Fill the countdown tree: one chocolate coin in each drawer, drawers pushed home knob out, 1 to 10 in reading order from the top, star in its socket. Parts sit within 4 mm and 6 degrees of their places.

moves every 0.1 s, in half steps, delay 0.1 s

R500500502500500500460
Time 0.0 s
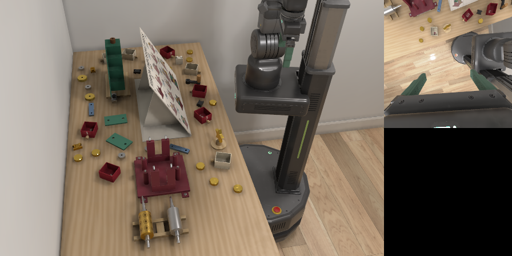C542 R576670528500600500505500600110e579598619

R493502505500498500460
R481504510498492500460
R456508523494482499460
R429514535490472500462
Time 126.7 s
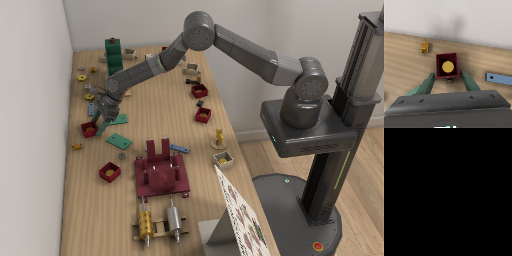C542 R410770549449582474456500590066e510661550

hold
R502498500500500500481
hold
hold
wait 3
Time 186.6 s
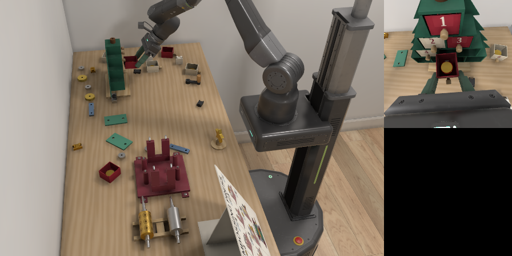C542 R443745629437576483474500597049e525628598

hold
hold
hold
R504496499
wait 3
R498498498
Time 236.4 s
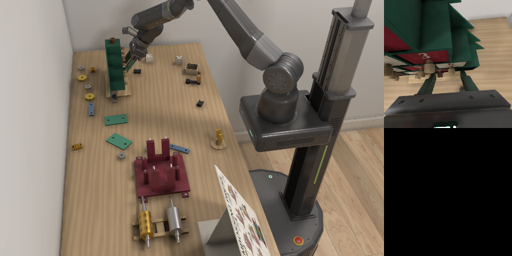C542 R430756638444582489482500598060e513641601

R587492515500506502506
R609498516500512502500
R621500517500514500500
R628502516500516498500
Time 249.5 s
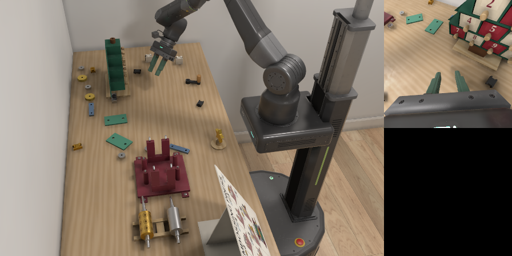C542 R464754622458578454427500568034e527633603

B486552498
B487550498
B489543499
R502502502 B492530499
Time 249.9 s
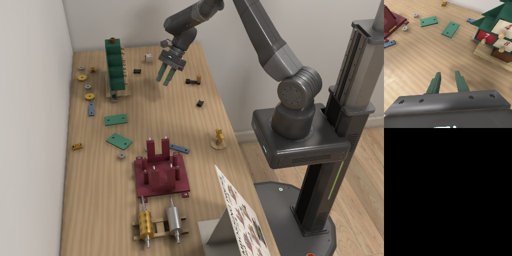C542 R474753601457578455427500568034e537633584

B496514500
hold
hold
hold
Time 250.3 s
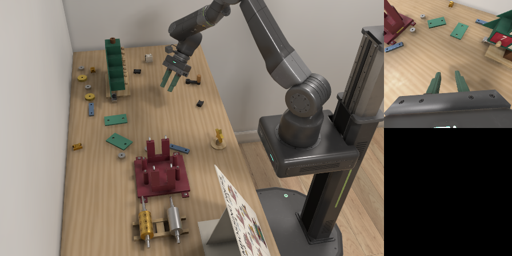C542 R478753594457578455427500569034e540634576

hold
R511496488500494500500
R521496478500486502500
R541496456498474502500
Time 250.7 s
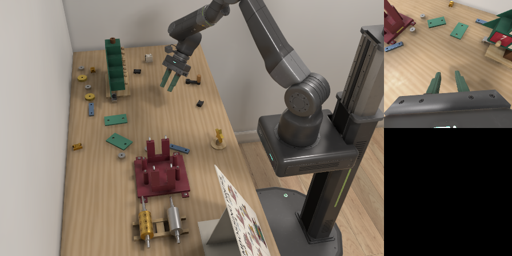C542 R478753594458578454426500567034e540633576

R559496435498462502500
R575494420497452503500
R583494412495446503500
R584494408494442501500
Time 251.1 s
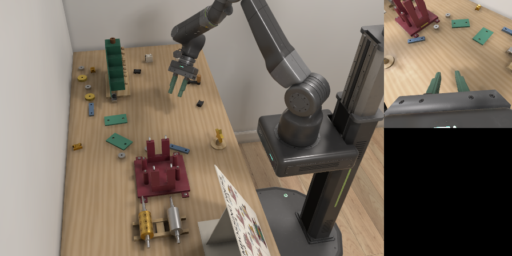C542 R490753581470576443411499546034e542630574

R584494408494442501500
R584494408496442501500
R586494408496444499500
R585494410494444499500
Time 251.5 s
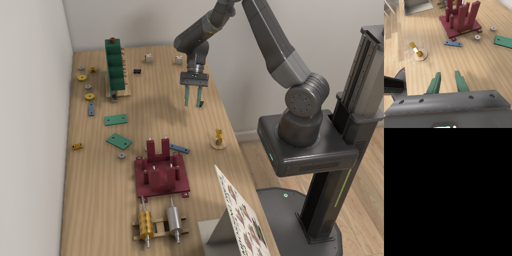C542 R508752562496574433400499505034e541627566

R581496413494446499500
R568502423497454497500
R555506436497466497500
R536508459498480500500
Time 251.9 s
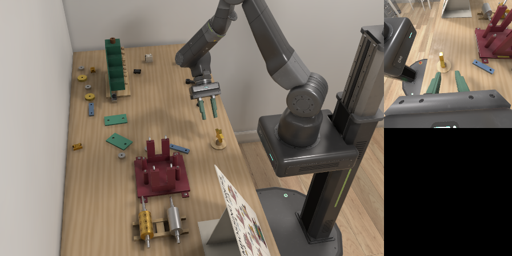C542 R525752544523572434406499467034e538624555

R519506478500492500500
R508504490
hold
hold
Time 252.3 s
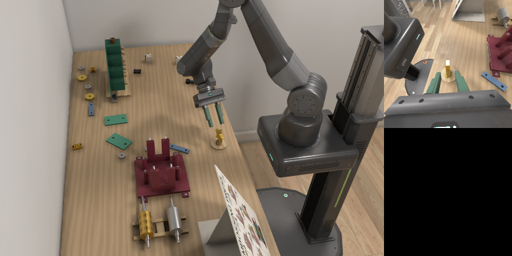C542 R530753538529571436409500458034e536624551

R500498500
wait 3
R500500500
hold
hold
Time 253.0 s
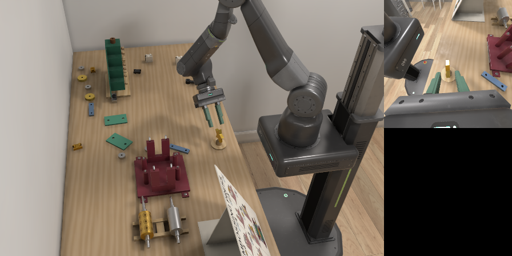C542 R529753538529571436409500458034e536624551

hold
R504502493
R507508487500502500500
R511516480500504500500
R511522476500506500500
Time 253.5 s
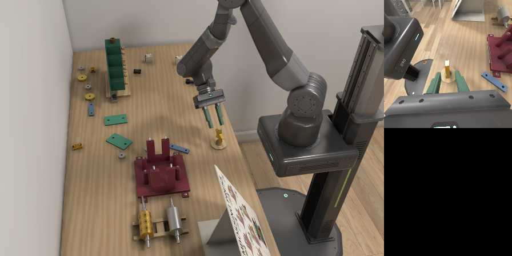C542 R530754537529571436409500459034e536625551

R512524474
R511524476
R508518481
R506510489
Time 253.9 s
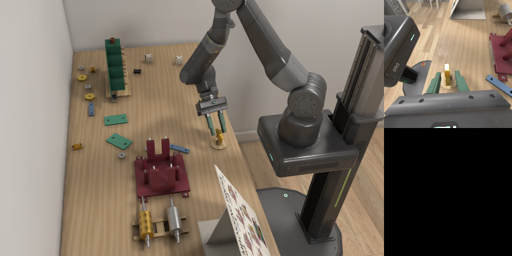C542 R532759532527571435408500461034e532628550

hold
hold
R502498498500500500475
hold
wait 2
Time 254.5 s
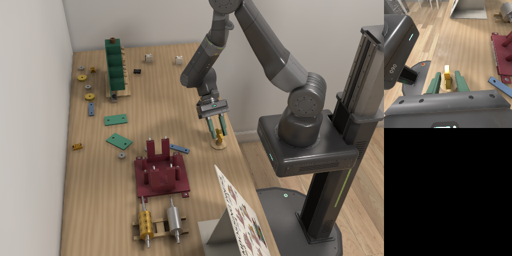C542 R532761530527571435408500461034e531628550

hold
hold
hold
hold
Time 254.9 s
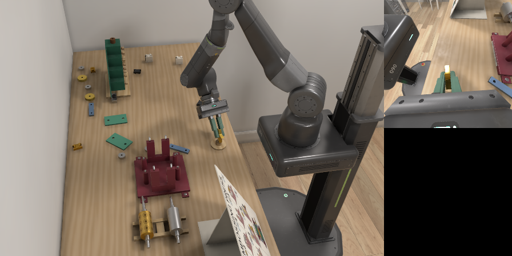C542 R532761530527571435408500461012e531628550

R500496498500500500497
R500490498
R502482498
R502474500
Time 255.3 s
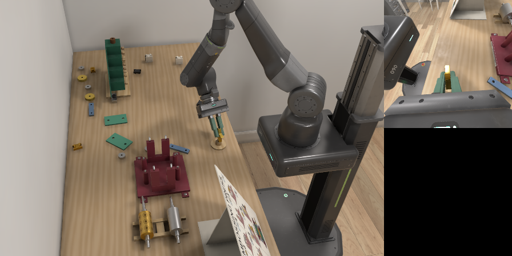C542 R532759530527571435408500461012e532628549

R492464507500508500500
R482456517500518500500
R462452535500536500500
R442454551500552500500
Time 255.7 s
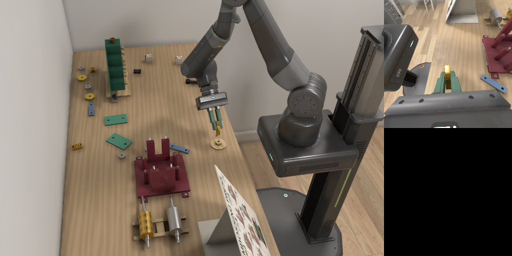C542 R529751533521571433404500470012e538622549

R428454564500564500500
R421456569500570500500
R419456570500572502500
R419456570502574500500
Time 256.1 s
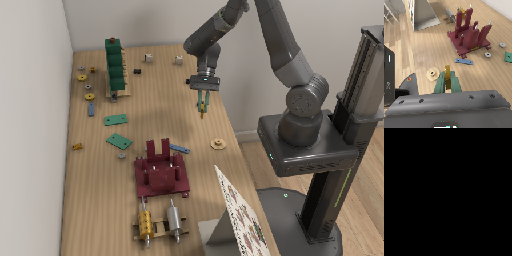C542 R513742547487571431402500519012e549617556

R419456568502574500500
R417456568500572502500
R417456570500572500500
R417456570500574500500
